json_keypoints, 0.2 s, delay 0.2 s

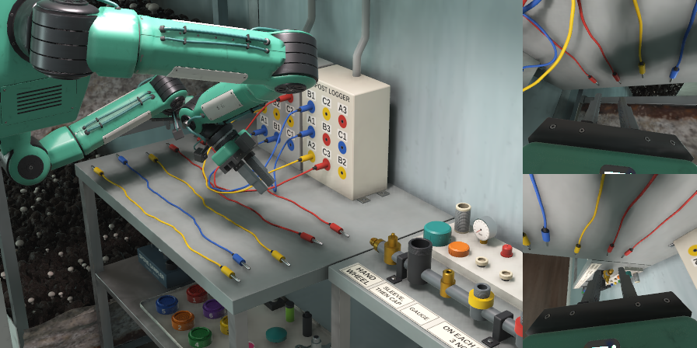R 514 -135 985, 40 -58 -71, 82 57 -1, 32. L 534 331 972, 35 61 -71, -87 50 0, 31. Base. Camera -375 -1595 1800, 47 78 -42, 85 -53 -3
{"right": {"points": [466.1, -65.2, 1069.6, 492.8, -150.0, 985.0, 535.1, -120.6, 984.6]}, "left": {"points": [491.5, 257.7, 1056.2, 511.7, 344.1, 971.5, 556.0, 318.7, 971.5]}, "base": [0.0, 0.0, 0.000]}

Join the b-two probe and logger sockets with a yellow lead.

{"right": {"points": [458.1, -112.8, 1049.1, 458.1, -201.5, 964.2, 507.2, -186.2, 963.9]}, "left": {"points": [466.9, 264.7, 1044.3, 467.8, 353.5, 959.6, 516.5, 338.3, 959.6]}, "base": [-0.1, 0.0, 0.000]}
